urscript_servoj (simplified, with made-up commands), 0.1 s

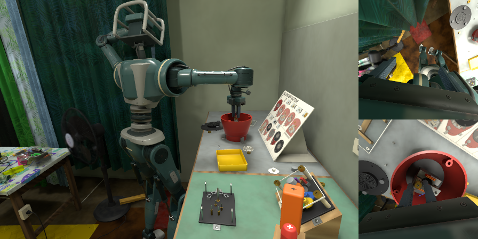R joints 86 58 -98 99 -94 79 55, 461 -298 141, 0 0 -100, -23 -97 0, 26. L joints 6 131 41 114 -31 104 -133, 247 252 523, 0 0 -100, 0 -100 0, 110. Torso joints 470. Base. Camera -626 -987 541, 63 71 -30, 73 -68 -8
right: servoj([1.4968, 1.0124, -1.7131, 1.7365, -1.6395, 1.3741, 0.9649])
right: rq_move(194)
left: servoj([0.1040, 2.2922, 0.7170, 1.9953, -0.5364, 1.8207, -2.3271])
left: rq_move(0)
set_torso([0.470])
set_base([0.000, 0.000, 0.0000])

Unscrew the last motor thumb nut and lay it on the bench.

right: rq_move(236)
set_base([0.000, 0.000, 0.0002])
